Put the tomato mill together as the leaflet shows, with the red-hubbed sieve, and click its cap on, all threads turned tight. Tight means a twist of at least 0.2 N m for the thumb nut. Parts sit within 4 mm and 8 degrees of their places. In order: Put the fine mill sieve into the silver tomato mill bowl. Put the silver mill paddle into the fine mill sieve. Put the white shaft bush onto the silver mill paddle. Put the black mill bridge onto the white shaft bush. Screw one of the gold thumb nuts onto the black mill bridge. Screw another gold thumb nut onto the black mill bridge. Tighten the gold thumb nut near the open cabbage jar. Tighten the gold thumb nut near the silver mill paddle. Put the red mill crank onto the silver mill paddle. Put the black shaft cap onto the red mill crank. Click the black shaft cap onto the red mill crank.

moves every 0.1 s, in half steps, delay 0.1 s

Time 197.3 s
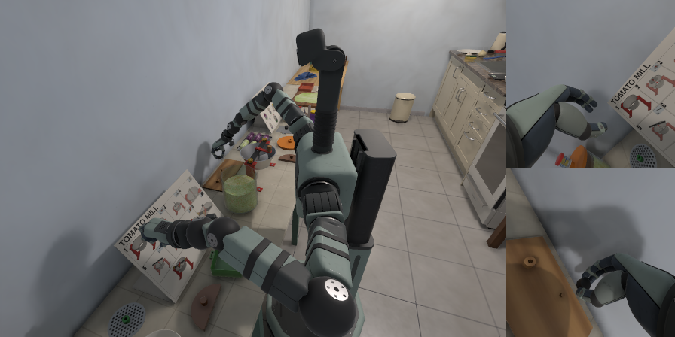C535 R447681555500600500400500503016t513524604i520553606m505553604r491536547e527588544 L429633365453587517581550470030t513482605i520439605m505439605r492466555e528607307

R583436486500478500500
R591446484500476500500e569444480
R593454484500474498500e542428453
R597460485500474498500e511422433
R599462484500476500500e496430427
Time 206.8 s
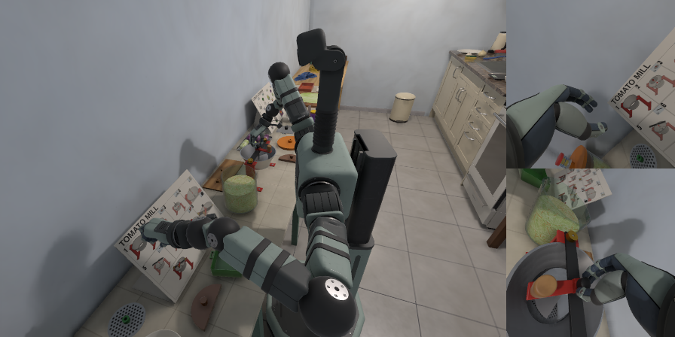C535 R499666548500600500409500458016t513525605i520554605m505553605r491534553e525568524 L429632365453587517581550470030t513482605i520439605m505439605r492466555e528607307

R502492500t500505499r500501498
hold
R502494500
hold
hold
Rt500504499m500498500
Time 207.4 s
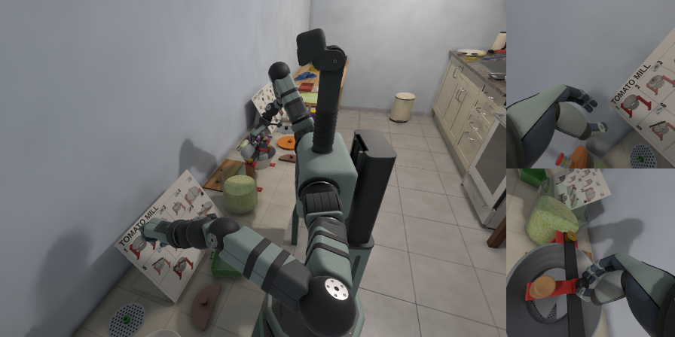C535 R499666548500600500409500458017t513524605i520554605m505553605r491535551e526567523 L429632365453587517581550470030t513482605i520439605m505439605r492466555e528607307

Rt500502500i500499500m500499500
Rt500499500i500501500m500501500
hold
Rt500499500i500501500m500501500
Rt500499500i500502500m500502500
Rt500497500i500503500m500503500
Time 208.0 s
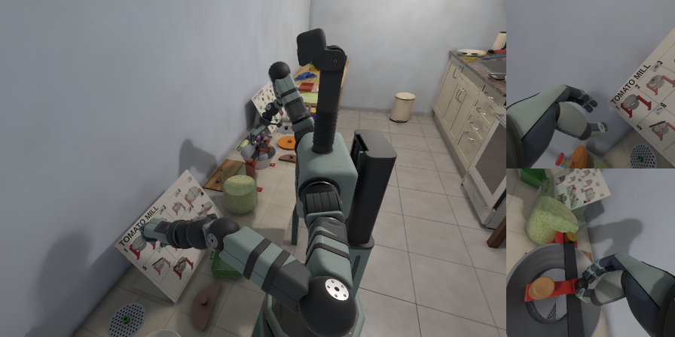C535 R499665548500600500409500458021t513522605i520556606m505555605r491535551e526567523 L429632365453587517581550470030t513482605i520439605m505439605r492466555e528607307

R502500500t500495500i500506500m500506500r500500501
Rr500499503
Ri500503500
Rr500499503
hold
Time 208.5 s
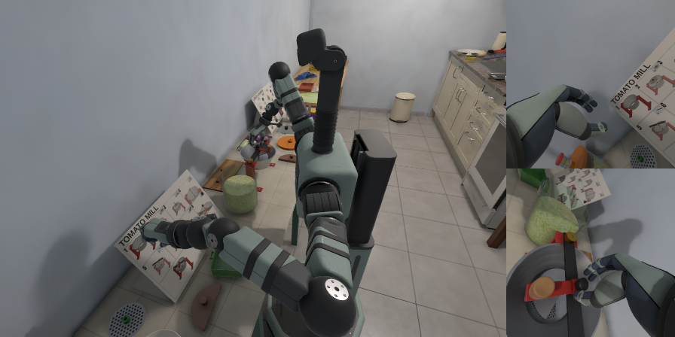C535 R499665548500600500409500458030t513518605i520561606m505560605r491534555e526567523 L429632365453587517581550470030t513482605i520439605m505439605r492466555e528607307

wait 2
R502482500
R501464496
R496452478498500502500
R489448455497500507500e497474452
R481444434496500509500e486474438
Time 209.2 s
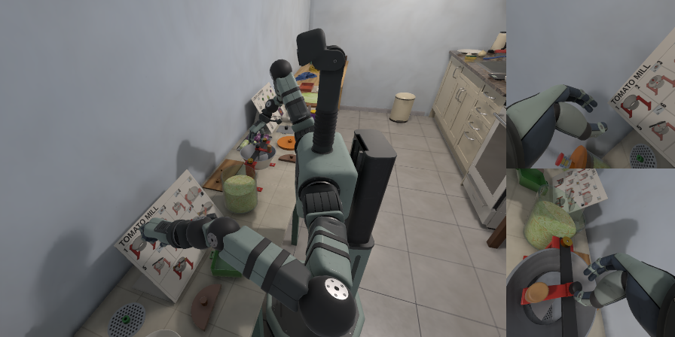C535 R497656543498600499409497458030t513518605i520561606m505560605r491534555e527562516 L429632365453587517581550470030t513482605i520439605m505439605r492466555e528607307

R474442422494500511500e494472428
R473442416494500511500
R475444417494500511500
R479448427494498511500
R484456440494498509500
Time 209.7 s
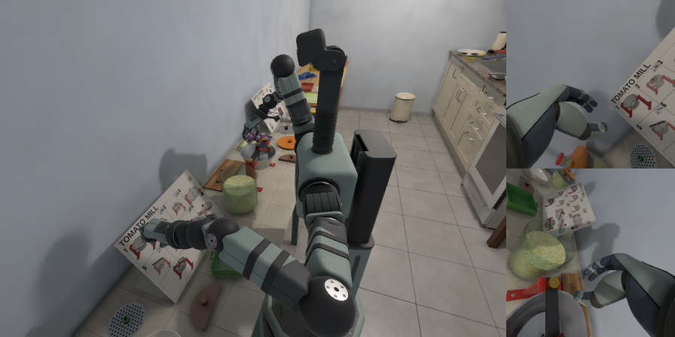C535 R490643523488599495410487458030t513518605i520561606m505560605r491534555e529555496 L429633364453587517581550470030t513482605i520439605m505439605r492466555e528607307

R487470458495500507500
R491482473
R496490489
R502496498
hold
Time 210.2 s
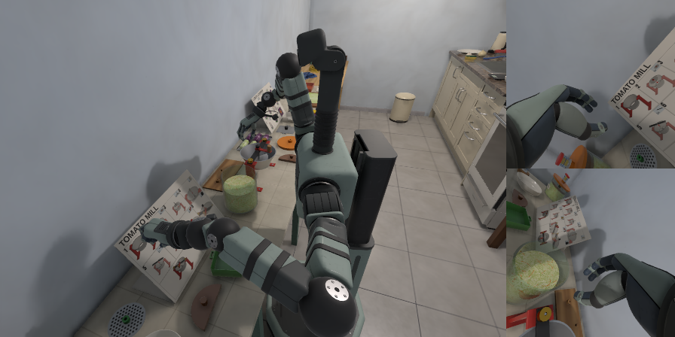C535 R487637515485599493411483459030t513518605i520561606m505560605r491534555e531553489 L429633364453587517581550470030t513482605i520439605m505439605r492466555e528607307

hold
hold
hold
hold
hold
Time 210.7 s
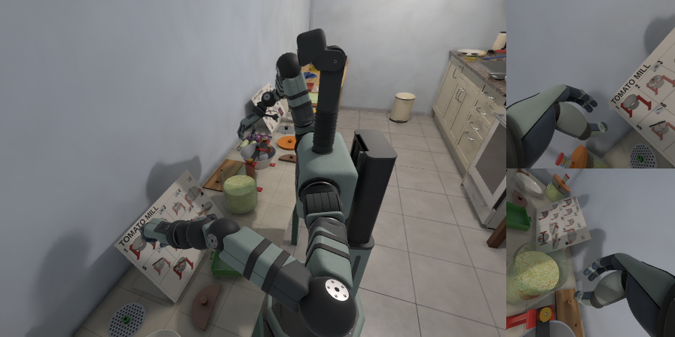C535 R487637515485599493411483459030t513518605i520561606m505560605r491534555e531553489 L429633364453587517581550470030t513482605i520439605m505439605r492466555e528607307

hold
hold
hold
hold
hold
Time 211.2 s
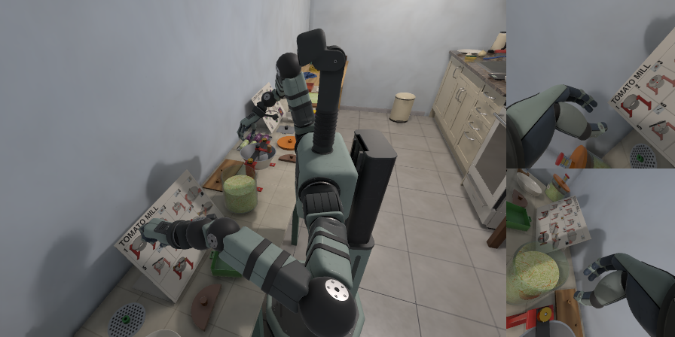C535 R487637515485599493411483459030t513518605i520561606m505560605r491534555e531553489 L429633364453587517581550470030t513482605i520439605m505439605r492466555e528607307

done
